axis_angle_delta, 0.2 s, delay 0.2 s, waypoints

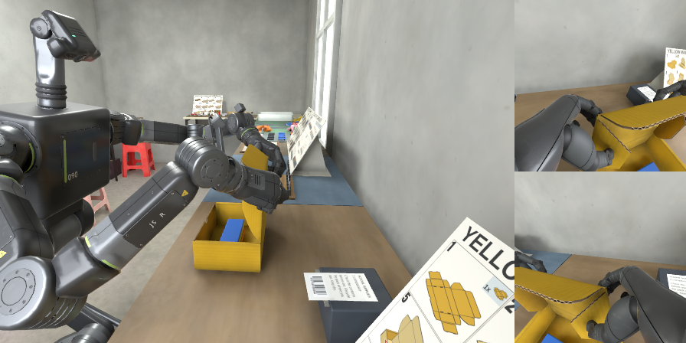R 591 -94 175, -10 72 -68, 99 13 0, 43, tips 14 18 123, 23 75 126, 6 75 125, -10 40 66, -22 39 60. L 586 93 176, -6 -73 -68, -100 8 0, 42, tips 14 -19 124, 24 -76 125, 6 -75 125, -10 -40 66, -21 -39 60. Base. Camera 644 -730 421, -9 96 -28, 100 10 0

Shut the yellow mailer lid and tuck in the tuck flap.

right position: 0.0 -0.1 0.0; rotation: 0.30 -0.20 -0.93 0.1; gripper: 3.8; thumb: 0.2 -0.1 0.1; index: 0.0 -0.7 0.0; middle: 0.0 -0.5 0.0; ring: 0.0 0.0 0.0; little: 0.1 0.1 -0.1
left position: 0.0 0.0 0.0; rotation: 0.00 -0.17 -0.98 0.7; gripper: 3.7; thumb: 0.2 -0.1 0.0; index: 0.0 0.5 0.0; middle: 0.0 0.5 0.0; ring: 0.0 0.0 -0.1; little: 0.0 -0.1 0.0
base: 0.0 0.0 0.0
